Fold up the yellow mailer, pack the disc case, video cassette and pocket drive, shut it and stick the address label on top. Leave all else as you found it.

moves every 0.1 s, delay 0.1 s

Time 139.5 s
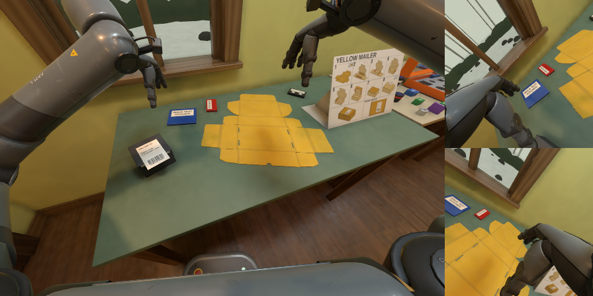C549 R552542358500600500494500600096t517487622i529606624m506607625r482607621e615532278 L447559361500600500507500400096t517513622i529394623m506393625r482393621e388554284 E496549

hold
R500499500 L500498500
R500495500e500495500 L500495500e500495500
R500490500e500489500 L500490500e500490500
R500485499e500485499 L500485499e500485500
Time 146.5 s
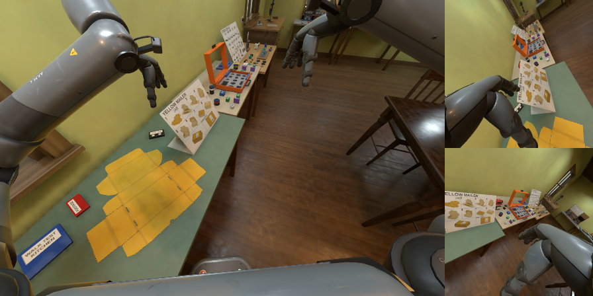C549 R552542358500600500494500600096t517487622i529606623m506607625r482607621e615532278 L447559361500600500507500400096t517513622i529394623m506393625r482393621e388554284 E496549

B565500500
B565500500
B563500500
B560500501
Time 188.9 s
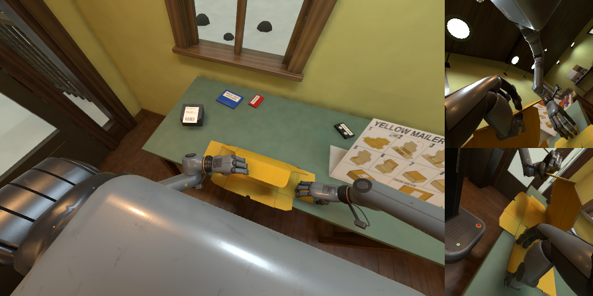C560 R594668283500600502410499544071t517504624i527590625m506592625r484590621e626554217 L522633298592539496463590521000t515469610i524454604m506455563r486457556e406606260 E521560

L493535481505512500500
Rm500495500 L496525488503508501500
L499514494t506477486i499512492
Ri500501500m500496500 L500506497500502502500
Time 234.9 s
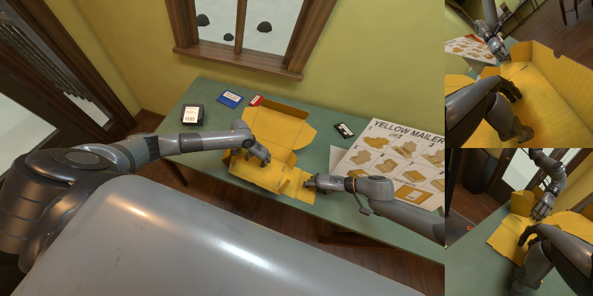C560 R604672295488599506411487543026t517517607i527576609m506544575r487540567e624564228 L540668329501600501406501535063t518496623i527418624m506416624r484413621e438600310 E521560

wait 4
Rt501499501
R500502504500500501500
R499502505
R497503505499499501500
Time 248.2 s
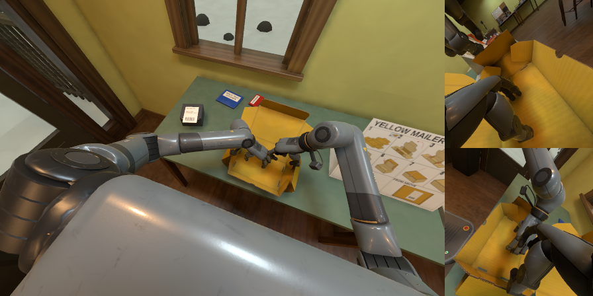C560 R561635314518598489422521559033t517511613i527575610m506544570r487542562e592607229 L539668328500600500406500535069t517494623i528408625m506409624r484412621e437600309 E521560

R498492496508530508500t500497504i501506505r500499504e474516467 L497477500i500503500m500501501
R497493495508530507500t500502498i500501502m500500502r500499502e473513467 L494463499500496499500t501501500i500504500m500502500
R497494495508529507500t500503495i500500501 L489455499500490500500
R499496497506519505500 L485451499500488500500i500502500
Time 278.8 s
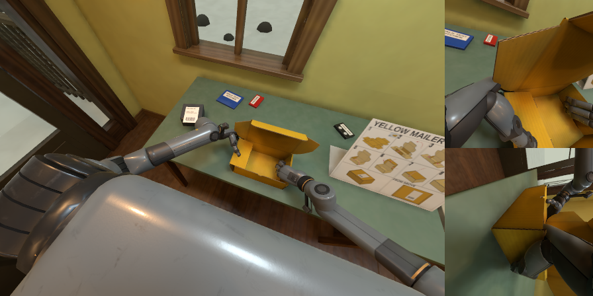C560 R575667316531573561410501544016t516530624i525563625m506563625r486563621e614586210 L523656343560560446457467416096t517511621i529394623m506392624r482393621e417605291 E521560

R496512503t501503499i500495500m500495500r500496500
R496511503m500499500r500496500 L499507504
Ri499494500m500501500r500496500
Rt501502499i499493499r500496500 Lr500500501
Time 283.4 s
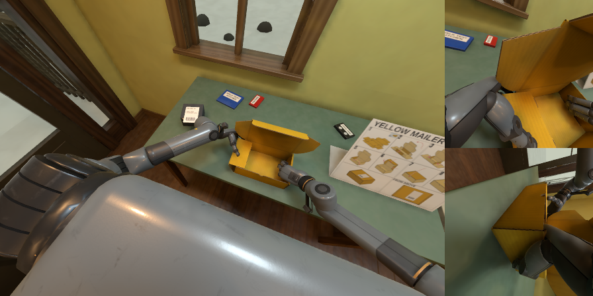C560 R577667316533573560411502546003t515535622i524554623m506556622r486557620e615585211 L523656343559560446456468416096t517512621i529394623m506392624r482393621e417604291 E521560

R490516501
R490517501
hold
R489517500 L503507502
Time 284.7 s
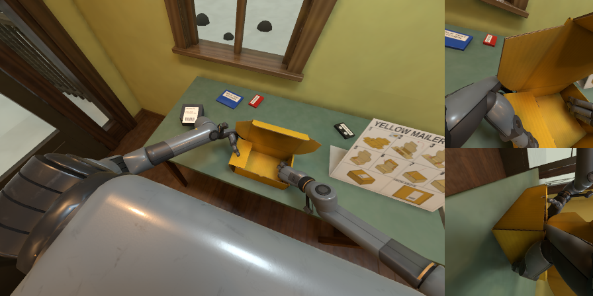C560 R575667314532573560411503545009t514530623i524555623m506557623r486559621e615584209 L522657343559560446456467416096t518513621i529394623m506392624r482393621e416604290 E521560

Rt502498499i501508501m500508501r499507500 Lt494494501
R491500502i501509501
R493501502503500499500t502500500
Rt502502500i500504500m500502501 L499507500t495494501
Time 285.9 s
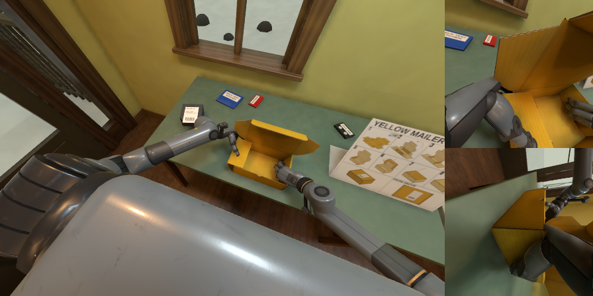C560 R573666315530571563410500543015t516528623i525558622m506561623r486562621e611588206 L522656343559560446456467416096t516512621i529394623m506392624r482393621e416604291 E521560

R495511501
R494511502t506535483i500494497m500499499
R493511502t506531486i500494498m500501501
R490512501t505525489i500495499m500501501
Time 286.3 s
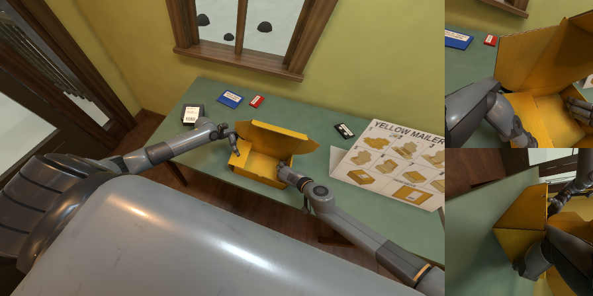C560 R576667315534572560412503547004t515535621i524554620m506556620r486562621e615585210 L523657343559560446456468416096t518512621i529394623m506392624r482393621e417604291 E521560

R490514501t504519492i500498500m500502501 L502506503
R489515500t503514495i500500501m500503501 L502506503
R489516500t503509497i500502501m500504502
R489517499t502506498i500503501 Lt494496500
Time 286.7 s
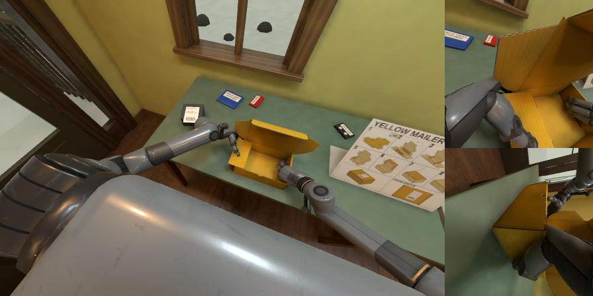C560 R577667316535571561412502548006t516535621i524556622m506559622r486562621e615586210 L523657343559560446457468416096t518512621i529394623m506392624r482393621e417604291 E521560

R488518499t502505499i500503501m500503501 L502507503
R488519499t502506498m500501500
R487519498t502513495i500497498m500499499 Lt493495500
R487519498t503518493i500494497m500497498
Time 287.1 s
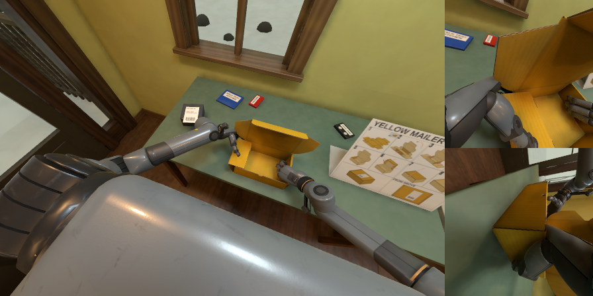C560 R577667316535571561412502547010t516534622i525559623m506562623r486562621e614586209 L523657343560560446457468416096t518512621i529394623m506392624r482393621e417604291 E521560

Rt504523490i499491496m500495498
Rt505528487i499489496m500495498
Rt505529485i499488495m500495498 Lt492496500
Rt505530485i499486495m500493498r500498500
Rt504526488i499488496m500494499r500496499
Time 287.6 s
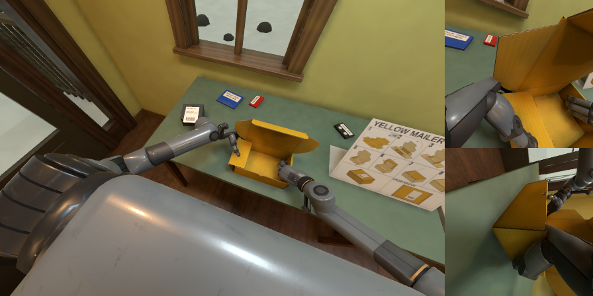C560 R578667316536571561413502549004t517537621i524557622m506559622r486562621e614586210 L523657343560560446457468416096t518511621i529394623m506392624r482393621e417604291 E521560

Rt504522491i499491497m500495499
R485520497t503517494i500494498m500498500 Lt491495500
R485521497t502511497i500498500m500500501r500498499
Rt502508498i500499500m500501501r500499500
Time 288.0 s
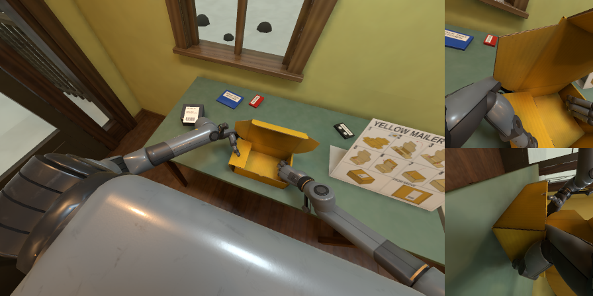C560 R577667316535571561412502548005t516536622i524556622m506559622r486560621e614586210 L523657343560560447457468416096t518511621i529394623m506392624r482393621e417605291 E521560

Rt502506499i500501501
Rt502503500i500502501m500502501
Rt501501500i500503501 Lt491495500
Rt501500500i500503501 Lt490495500
Rt501499500i500503500m500501500
Ri500502500m500501500
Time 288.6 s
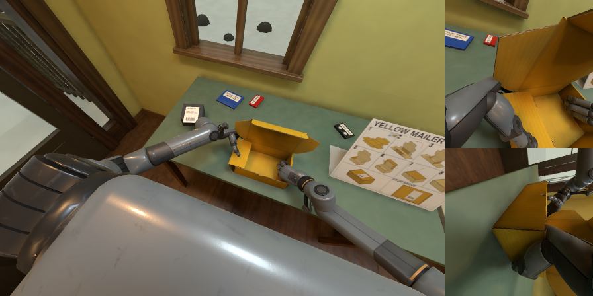C560 R577667316534572561412502547010t516533623i525560624m506561624r486560621e614587210 L523657343560560446457468416096t518511621i529394623m506392624r482393621e417605291 E521560

L502502502500500500500t495485504i499509502m500504500r500504500
Rt501504499i500499500 L501501501501500500500t498481503i499515502m500510500r501509500
Rt501510497i500496499m500498499r500499500 L497500505499501502500t501481502i499515501m500513500r500500501
Rt502516495i499492498m500496499r500498499 L489495515488499508500t500484501i500500501m500499500r500499501
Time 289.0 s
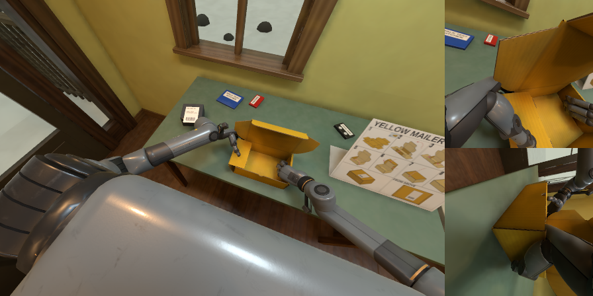C560 R577667316533572561412502547012t517533622i525561624m506562624r486560621e614586209 L523656342560559446457466416090t517506623i528402625m506397624r482396621e417604290 E521560

R487519497 L479490523482497512500t499488500i500496500
R487518497i500494498m500498499 L464488523490495507500t500501500i500503500m500502500
R486516498t502511496i500498499r500499500 L457489518503497499500t500492500i499513500m500509500r500501500
Rt502507498i500501500m500501500 L467491507515505493500t501483499i499517500m500512500r500503500
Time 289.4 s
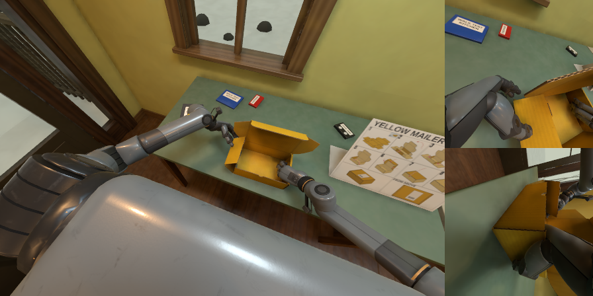C560 R576667315533573560411501546006t516535622i524557623m506559623r486560620e614586209 L510651350557556440466449421074t517493624i528405625m506399624r482394622e413599296 E521560

Rt502504499i500502501 L482493499524513490500t500501500i500497499m500501500r500500499
Rt502503500m500501501r500499500 L491495496526517489500t500501500i500497499m500503500r500504499
Ri500502501 L494496496526517490500i500502499m500507500r501509500
Rt501502500i500503501m500501501 L496496495526518490500m500512500r501512500
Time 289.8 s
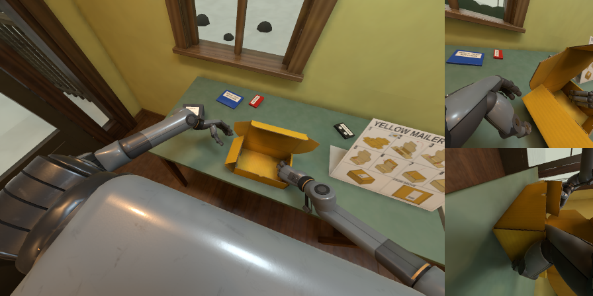C560 R576667316533573561411502546008t516534623i524557623m506560624r486560621e614586210 L501648350556567450445485418063t517488624i527410625m506406624r482397621e404596288 E521560

Rt501501500i500504501m500501500 L497497494526518490500m500511500r501512500
Rt501499500i500505501m500502500 L498497494526518490500i500504500m500505500r501511500
Rt501499500 L498497494525519490500t500496500i500504500m500501500r501511500
L498497494525519490500t500502500i500501500m500501500r500503500
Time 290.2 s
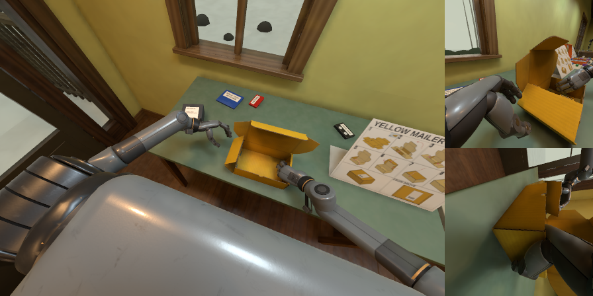C560 R576667316532573560411502546011t516532623i524557623m506562624r486560621e614586210 L499646347555576464425525438053t517487624i527418624m506418625r484413621e402597283 E521560

R487515498t501504499i500503501m500499500 L498497493526519490500t500496500i500503500m500502500r500503500
Rt502509497i500500501m500498499r500499500 L499498494526519490500t500502500i500500501m500501500r500502500
Rt502515495i500497499m500496498r500498499 L499499494526519490500r500503500
Ri500497499m500497499 L499500494525519490500i500499500
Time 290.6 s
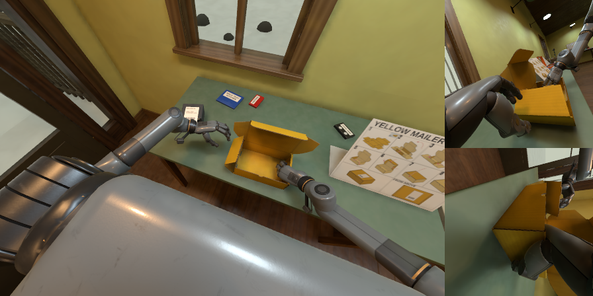C560 R576667316532573560411502545009t517534622i524557623m506561624r486559621e614586210 L498644343559578479419555478050t517486624i527420625m506419625r484417621e405602278 E521560

Rr500498499 L499502494525519490500
L500504496526519490500
Rt502511497i500498500r500499500 L503511498523517490500
Rt502509497i500499500 L509526503517514490500
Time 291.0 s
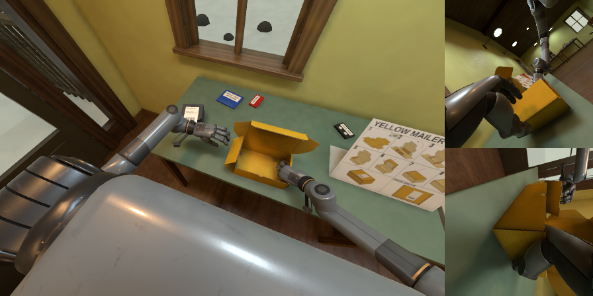C560 R576667316532573560411502546006t516535622i524556622m506559623r486559621e614586210 L497645341567574492429567524052t517488624i527419625m506419625r484418621e410605279 E521560

Rt502508498i500500501m500501500 L518534505511510491500
R487515498t501505499i500501501 L529526500504505495500
Rt501503500i500503501m500502501 L533514495
Rt501502500i500504501 L528502493
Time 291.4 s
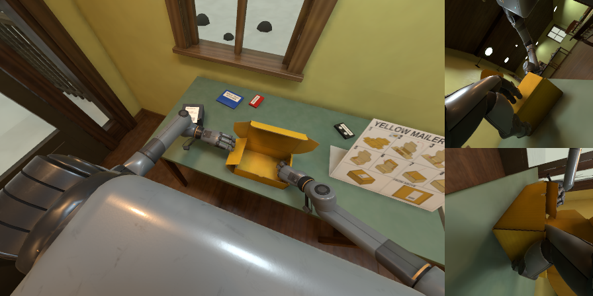C560 R576667315532573560411502545007t516534622i524556623m506560623r486559621e614586209 L506655340574567492442570541053t517488624i527418625m506419625r484419621e422610284 E521560

Rt501501500i500505501m500502501 L522494494501499502500e500501497
Rt501500500i500505501 L518491495502499503500i500502500
L517491496502499505500
Rt501502499 L519493495502498506500
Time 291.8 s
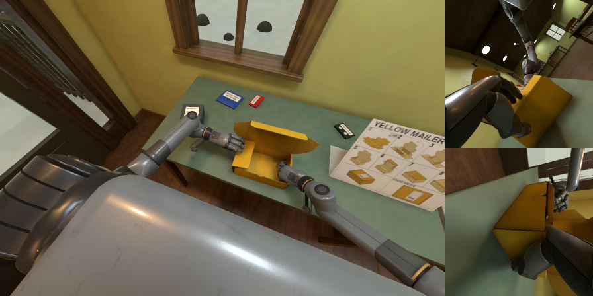C560 R576667316532573560411502546010t517533623i524557623m506562624r486560621e614586209 L515653338572569494439567542052t517488624i527419625m506419625r484419621e424611283 E521560

Rt501506499i500501501m500499500 L519495495502497507500
Rt501511497i500499500m500498499 L517497496502498506500
Rt502513496i500497499m500497498r500498499 L513499497501499505500
Rt502511497i500498500m500498499 L508500499
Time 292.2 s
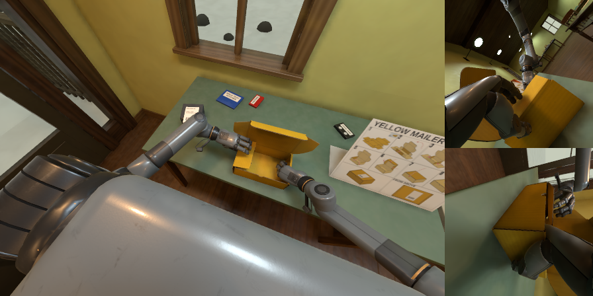C560 R576667316532573561411502545008t516534622i524557623m506560624r486559621e614586209 L522651335565576498432560542053t517488624i527419625m506419625r484419621e423611283 E521560

Rt502508497i500499500 Lt500499500
Rm500500501r500499500
Rt501506498i500501500m500501500 Lt500498500
R488514498m500501500
hold
R488513498t502508498 L503501502
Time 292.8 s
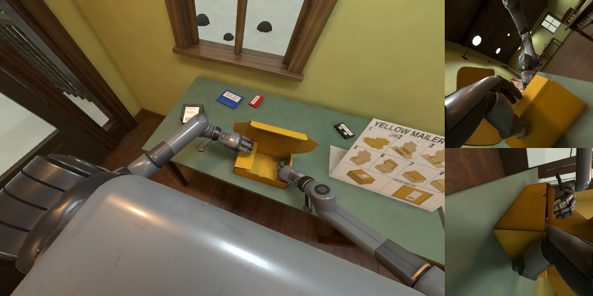C560 R576667315532573560411502545008t516534622i524557622m506560623r486559621e614586209 L523651335564577498431559542053t517488624i527419625m506419625r484419621e423611283 E521560

Rt502511497i500499500m500499500r500498499 L503501503t499498500
Ri500498500
Lt499498499
hold
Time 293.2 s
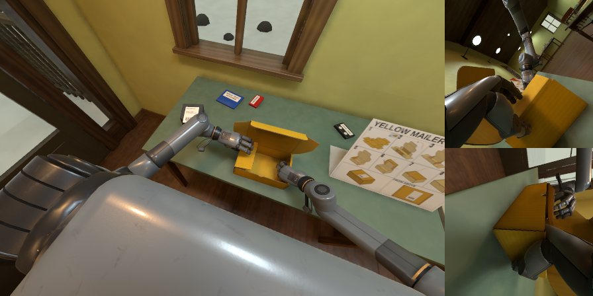C560 R576667315532573560411502545007t516534622i524557623m506559623r486559621e614586209 L523651335564577498431559542052t517488624i527419625m506419625r484419621e423611283 E521560

R488513498t502508498i500501500r500499500
Rt501507498m500501500 L504505498503497508500t500500501i499506500m500506500r501506500
Rt501505499i500502501 L507511494506493518500i499512500m500512500r501512500
Ri500502501 L507515494508491524500i499512500m500512500r501512500
R488512498t502506499 L506516497509491525500i500498500m500512500r501512500
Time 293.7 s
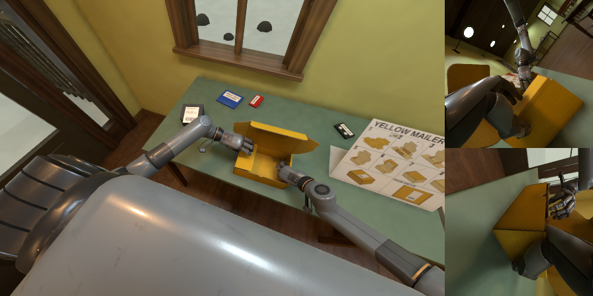C560 R576667315532573560411502545008t516534622i524556622m506560623r486559621e614586209 L524653334554584505422547541048t516489624i526424625m506424625r485424621e421610283 E521560

Rt502506498 L505516500510492522500t501492499i500500499m500499499r500503500
L503515502511494518500t501493499i500501499
L501513502511495514500
Rt502507498i500501500 L501511501510495511500t500494499i499506500m500501500r500502500
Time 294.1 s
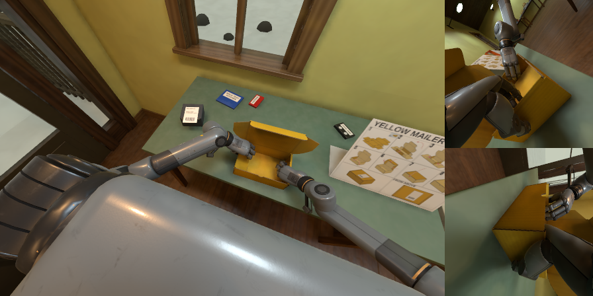C560 R576667315532573560411502545008t516533622i524556622m506560623r486559621e614585209 L524660334522595523408513536039t517484623i526427624m506430624r486433621e421609284 E521560

Rt502510497i500499500m500499500 L500509501509497506500t500494500i500505500m500503500
Rt502511497r500498499 L498506501509499501500t500494500i500505500m500504500r500503500
Rt502512497 L496505501508499498500t500493499i500505499m500504500r500503500
L496504502508500497500t500492499i500507499m500504500r500504500
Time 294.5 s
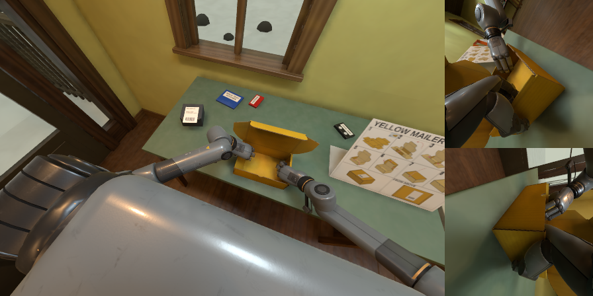C560 R576667315532573560411502545008t516534622i524556622m506559623r486559621e614586209 L523663334512592537405500532031t517479623i525432624m506431624r486434621e422611280 E521560

Rt502510497r500499500 L496504502509500498500t501492499i499508499m500504500
Rt502507498i500501500m500501500 L496504502509500498500t501493499i499510498m500504499r500503500
Rt502505499i500502501 L496503502509500497500t501492498i499512497m500505499r500503500
Rt501504499i500503501m500502501 L495503503509500497500t501491498i499514497m500505499r500503500
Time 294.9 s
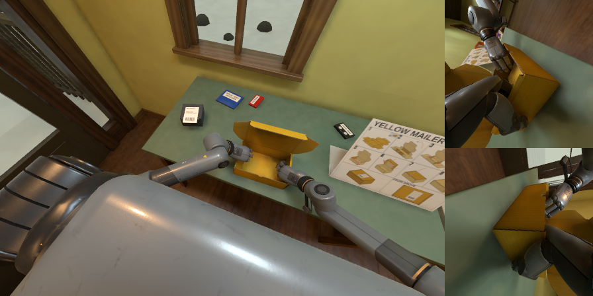C560 R576667315532573560411502545007t516534622i524556622m506559623r486559621e614586210 L522663334516586548405500532023t516474623i525433625m506435624r486438621e419611275 E521560

L496503504510500498500t501491498m500505499
L498503505511499498500t502491498i499515496
L498503505511499497500t502491498m500505498
L498503504511500497500t502490497i499514495
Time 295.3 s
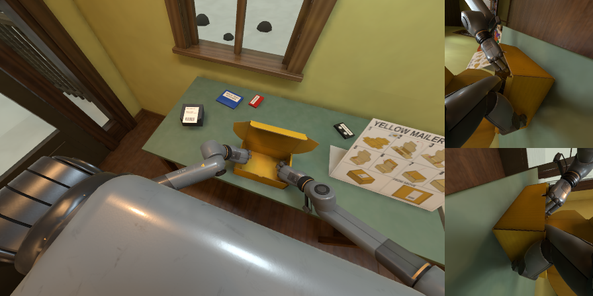C560 R576667315532573560411502545009t516533622i524556623m506561624r486559621e614586210 L521664335520577560405500532018t516471622i525435625m506437624r486441621e418612268 E521560

R488513498t501505499i500502501 L498503504508500498500t502490497i499514495m500505498
R487514498t501506499m500499500 L498502504504499499500t502487497i499517495m500507498r500502500
R487515498t501506498i500501500 Lt502486497
Li499517495m500507498r500502500
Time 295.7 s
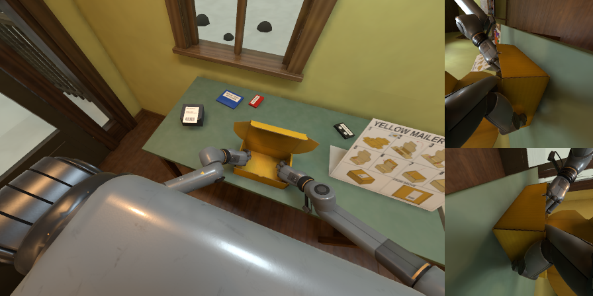C560 R576667316532573560411502546009t516534622i524557623m506561624r486559621e614586210 L521664335523569568405500532016t516470622i525436624m506439624r486442621e418613263 E521560

Rt501504499i500502501 Lt503484495i499517494m500507497
Rm500501500 Li499517494r500505498
Rt501507498i500500501m500500499 L499503505t504483495i499518494m500508497
R487516498t501507498i500501500 L500505505t504481494i498520493m500510496r500505498
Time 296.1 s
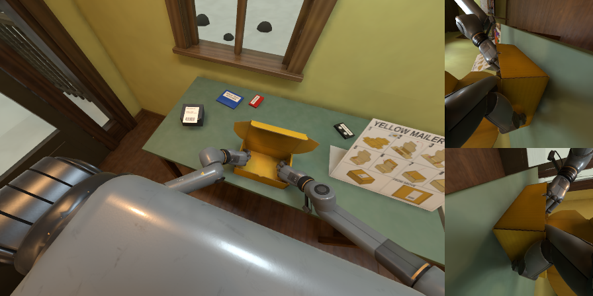C560 R576667316532573560411502546008t516534622i524557623m506560624r486559621e614586210 L521664335523569568405500532014t516469622i525437625m506440624r487443621e418613263 E521560

Rt501506499 L500507504t504480493
L500509504t504482495i499517494m500508497
Rt501508498i500499500 L500511504t505486496i499512496m500506498r500503499
Rt501509497m500499500r500498499 L500513504t505490498i499510497m500505498
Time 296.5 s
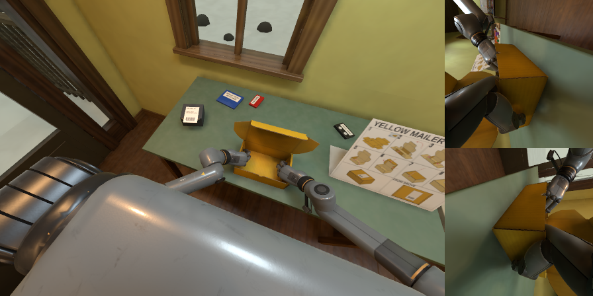C560 R577667316533572560411502546008t517534622i525558623m506560623r486559621e614586210 L522665335523569569405500532010t514468622i525441624m506442624r487444621e419613263 E521560

R486518498t501508497 L500515504t505493499i500506498m500502499r500501500
Rt501507498 L499516504t503495499i500503499m500500501
R486519498t501506498i500501500m500501500r500498499 L499517504t502496500i500501500m500499501
R486520498t501505499 L499517504t502498500i500499501m500498501
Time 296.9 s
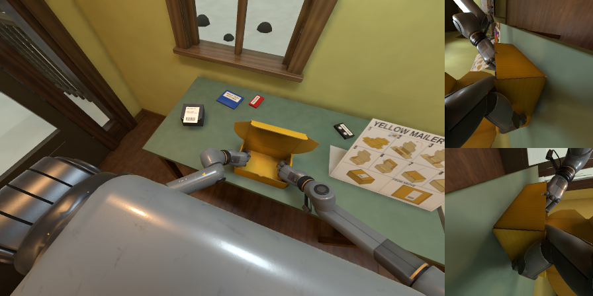C560 R577667317534572561412502547007t517535622i524557623m506560623r486560621e614586210 L522666336523569569405501531009t515470623i524444623m506444623r487445621e420613264 E521560

R486521497r500499500 L498518504t502499500
Rt501507498i500499500m500499500 Lt502500500i500499500
R485522497t501509497i500497499r500498499 L499517505i500499500m500499500
Rt500508497r500497499 L499517505t501500500
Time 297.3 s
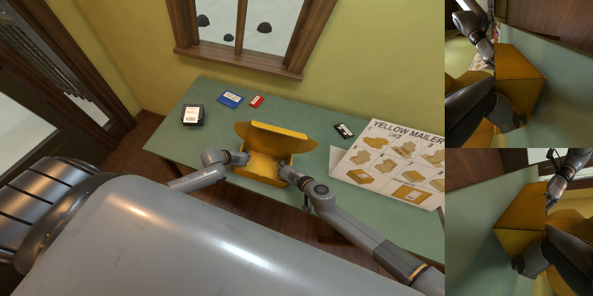C560 R577667317534571561412502548008t518535622i525558623m506561623r486561621e614587210 L522667336522571567405500531013t516472623i524443624m506442624r487445621e420613264 E521560

R485523497t500507498i500498500 L499517505
Rt500506498i500499500r500498499 L499517505t501500500
R484524496 Li500499500
Rt500505499 L498518505
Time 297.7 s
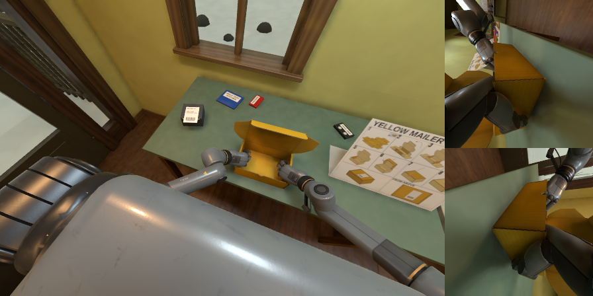C560 R578667317535571561412502548007t518536622i525558623m506561623r486561621e614587210 L523667336522571567405500531015t516473623i525442624m506441624r487445621e421614265 E521560

Rt500504499
Ri500499500m500499500r500498499 Lt500498500
Rt500503499i500500499m500500501 L497519505t500496499i500502500
Ri500501500r500499500 Lm500501500
Rt500502499 Lt501495499i500503500m500502500
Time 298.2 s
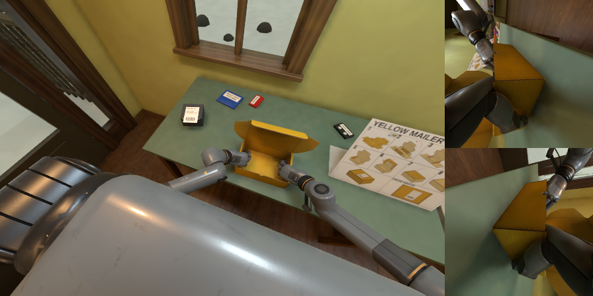C560 R578667318534571561412502548008t518536622i525558623m506561624r486562621e614587210 L523667336521572566405500531015t516473624i525441624m506441624r487445621e421614265 E521560

Rt500503499m500500499 Lt501496500
Rt500504499i500499500m500499499r500498499 L497518504t501497500i500501500
Lt501498500
Rt501507498i500497499m500498499
Li500500499m500499500
Lt501491498i500504499m500501500
Lt502478493i499511496m500505498r500503499
Lt505464484i498519491m500510495r500505498
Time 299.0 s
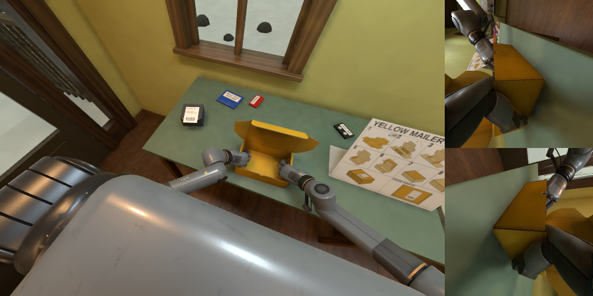C560 R578667318534571561412502548007t517536622i525559623m506561624r486562621e614587210 L523667336521572566405500531013t516472624i524443624m506443624r487445621e421614265 E521560

Rt501507497i500497499 L497519504t506459480i498522489m500511494r500505498
R481524493 Lt506458480i498523489m500512495r500505498
Rt501507498 Lt506459479m500511495
Rt501509497i500496499m500498499
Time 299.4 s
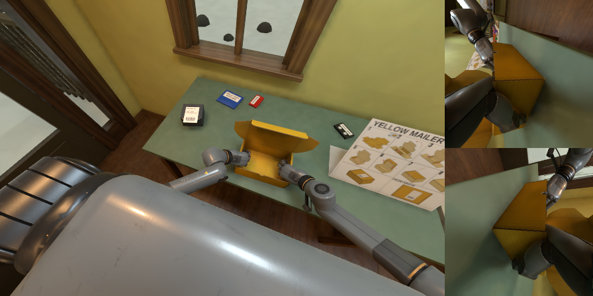C560 R578667318534571561412502548007t518536621i525558623m506561624r486562621e614587210 L523667336520573566404499530006t516469623i524447623m506446623r487447620e422614264 E521560

Rt501511497m500497499
Rt501510497
R480525493t501508498i500497499
Rt501506498i500498499m500498499
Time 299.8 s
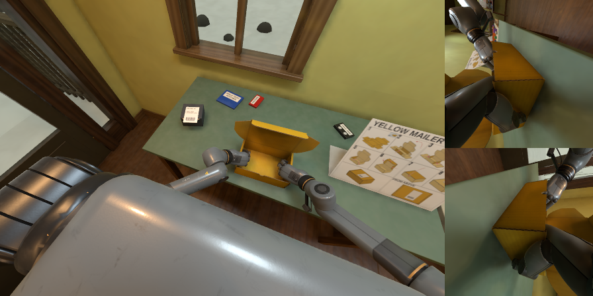C560 R578667318535571561412502548006t517537622i525558623m506561624r486562621e614587210 L523667336519573566404499529003t515468623i524449623m506448623r487447620e422614264 E521560

Rt500505499m500499500
Rt500504499i500499500
R480526493t500503499m500499500
Ri500499500r500499500
Rt500502500i500500499
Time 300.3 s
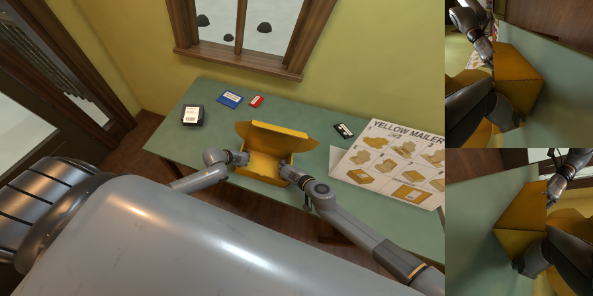C560 R578667318535571561412502548007t517536622i525559624m506561624r486562621e614587210 L523667336519573566404499529003t515468623i524449623m506448623r487447620e422614264 E521560

Rt500501500i500501500m500500499 L497519504
L497520504
Rt500503499i500499500m500499500r500498499 L497521503
Rt501506498i500497499m500498500 L497522504
Rt501507498i500496499
